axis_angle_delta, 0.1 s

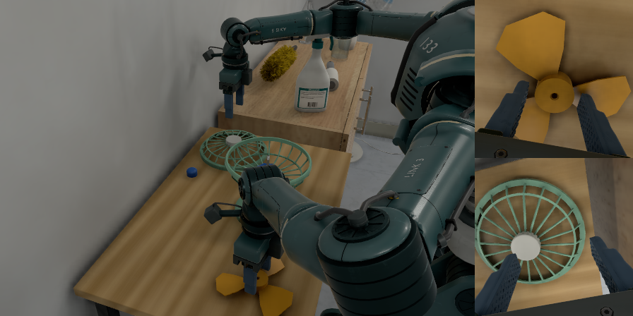R 574 -96 117, 0 0 -100, 14 -99 0, 74. L 291 339 31, -1 0 -100, 0 -100 0, 53. Base. Camera 93 811 633, 38 -74 -56, -88 -47 1

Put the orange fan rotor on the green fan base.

right position: 0.0 0.0 0.0
left position: 0.1 0.0 -0.2; rotation: -0.06 -0.93 -0.36 0.2
base: 0.0 0.0 0.0
